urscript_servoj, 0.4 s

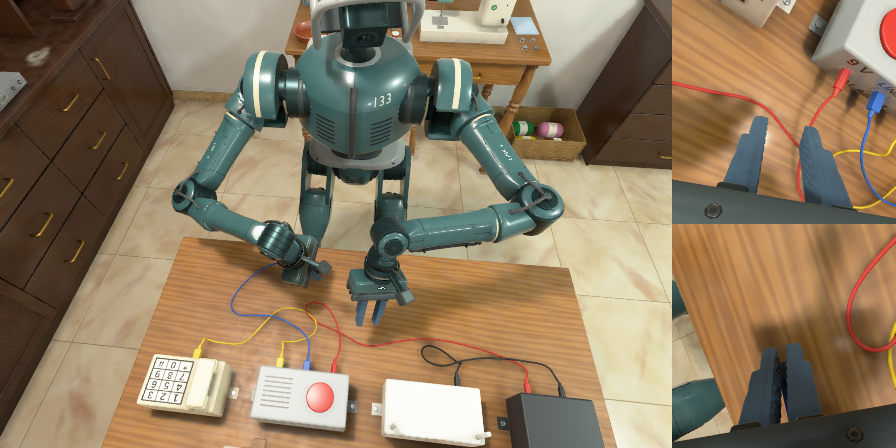R joints 53 32 -58 108 -101 94 -14, 395 -62 61, -14 33 -93, 97 -15 -20, 7. L joints 81 32 -85 107 -122 79 94, 515 66 113, 46 -12 -88, 24 -94 25, 27. Torso joints 350. Base. Camera 790 42 888, -55 -8 -83, -10 99 -2
servoj([0.9305, 0.5550, -1.0064, 1.8774, -1.7657, 1.6434, -0.2414]) # right
rq_move(239) # right
servoj([1.4221, 0.5512, -1.4865, 1.8640, -2.1216, 1.3725, 1.6462]) # left
rq_move(193) # left
set_torso([0.350])
set_base([0.000, 0.000, 0.0000])

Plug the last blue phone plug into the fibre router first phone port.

servoj([0.9862, 0.3917, -0.9520, 1.5564, -1.6595, 1.6473, -0.0725]) # right
rq_move(255) # right
servoj([1.3670, 0.6044, -1.4291, 2.0816, -2.2843, 1.4081, 2.0660]) # left
set_base([0.000, 0.000, -0.0001])
